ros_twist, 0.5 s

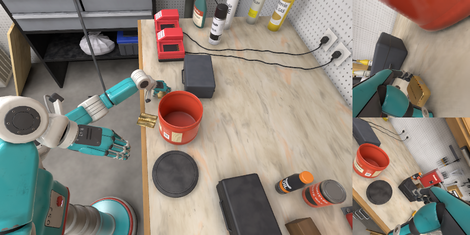R 295 60 344, 0 0 -100, 100 0 0, 63, tips 10 -8 81, 14 69 82, 3 70 83, -8 70 80, -19 69 68. L 430 452 11, 0 24 -97, -99 -10 -3, 60, tips 10 4 82, 15 -66 83, 4 -66 83, -6 -27 44, -14 -26 39. Camera 397 -106 714, 10 52 -85, 99 -12 4

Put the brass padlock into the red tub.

right_twist: {linear: {x: 0.000, y: -0.002, z: 0.000}, angular: {x: 0.00, y: 0.00, z: 0.00}}
right_gripper: {position: 0.063}
right_thumb: {thumb_x: 0.000, thumb_y: 0.000, thumb_z: 0.000}
right_index: {index_x: 0.000, index_y: 0.000, index_z: 0.000}
right_middle: {middle_x: 0.000, middle_y: 0.000, middle_z: 0.000}
right_ring: {ring_x: 0.000, ring_y: 0.000, ring_z: 0.000}
right_little: {little_x: 0.000, little_y: 0.000, little_z: 0.000}
left_twist: {linear: {x: -0.001, y: -0.001, z: -0.007}, angular: {x: 0.00, y: 0.00, z: 0.00}}
left_gripper: {position: 0.060}
left_thumb: {thumb_x: 0.000, thumb_y: 0.000, thumb_z: 0.000}
left_index: {index_x: 0.000, index_y: 0.000, index_z: 0.000}
left_middle: {middle_x: 0.000, middle_y: 0.000, middle_z: 0.000}
left_ring: {ring_x: 0.000, ring_y: 0.000, ring_z: 0.000}
left_little: {little_x: 0.000, little_y: 0.000, little_z: 0.000}
